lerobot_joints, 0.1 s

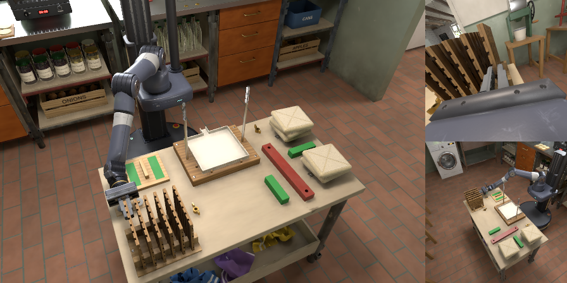R joints 33 83 44 133 47 36, 796 -331 96, 100 0 -1, 0 -100 0, 10. Torso joints 413. Base. Camera 1467 -333 1055, -64 31 -70, 42 91 1
{"j1.pos": 32.8, "j2.pos": 82.9, "j3.pos": 43.7, "j4.pos": 132.7, "j5.pos": 47.1, "j6.pos": 36.3, "grip.pos": 9, "t1.pos": 413.4, "forward.pos": 0.0, "left.pos": 0.0, "turn_left.pos": 0.0}

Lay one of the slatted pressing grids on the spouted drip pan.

{"j1.pos": 32.8, "j2.pos": 82.5, "j3.pos": 44.1, "j4.pos": 133.0, "j5.pos": 47.5, "j6.pos": 36.1, "grip.pos": 0, "t1.pos": 413.4, "forward.pos": 0.2, "left.pos": 0.1, "turn_left.pos": 0.0}
